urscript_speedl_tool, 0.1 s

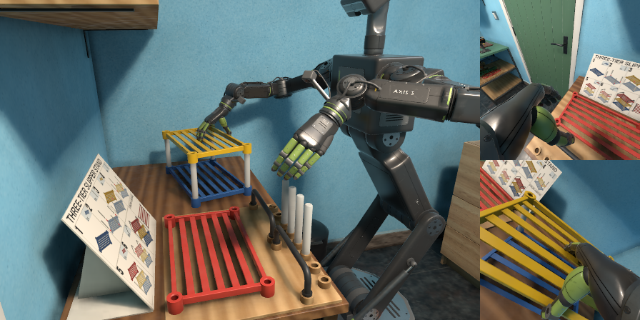R -111 399 1385, 0 100 -6, -89 -2 -45, 96, tips 16 -20 119, 21 116 118, 4 113 122, -12 115 117, -27 100 104. L 101 271 743, -51 83 25, 44 0 90, 76, tips 15 -1 125, 21 -92 125, 4 -92 126, -13 -92 122, -27 -94 107. Base. Camera 591, -1 34 94, 100 2 0

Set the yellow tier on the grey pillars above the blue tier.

speedl(in_tool([-0.002, -0.001, 0.015, 0.00, 0.00, 0.00]), a=5) # right
rq_move(0) # right
set_thumb([0.000, 0.000, 0.000]) # right
set_index([0.000, 0.000, 0.000]) # right
set_middle([0.000, 0.000, 0.000]) # right
set_ring([0.000, 0.000, 0.000]) # right
set_little([0.000, 0.000, 0.000]) # right
speedl(in_tool([0.000, 0.000, 0.000, 0.00, 0.00, 0.00]), a=5) # left
rq_move(53) # left
set_thumb([0.000, 0.000, 0.000]) # left
set_index([0.000, 0.000, 0.000]) # left
set_middle([0.000, 0.000, 0.000]) # left
set_ring([0.000, 0.000, 0.000]) # left
set_little([0.000, 0.000, 0.000]) # left
set_base([0.000, 0.000, 0.00])
